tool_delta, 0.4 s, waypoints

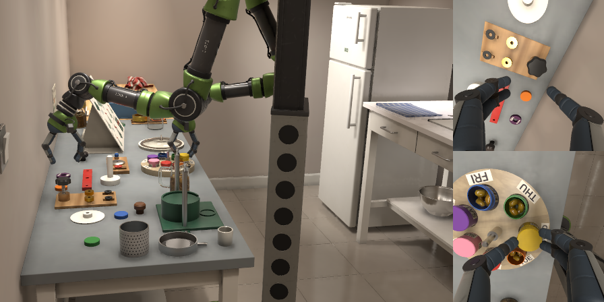R -147 604 2046, 0 100 1, 94 -1 35, 32, tips 0 -24 144, 12 25 146, -12 25 146. L -497 523 1683, 2 100 1, -88 2 -47, 58, tips 0 39 145, 12 -36 147, -12 -37 147. Base. Camera 665, 1 28 96, 100 -3 0

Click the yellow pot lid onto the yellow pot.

R500500510501500498486t500524491i500481494m500481494 L500500500500500501501t500500500i500499500m500500500 B500500500
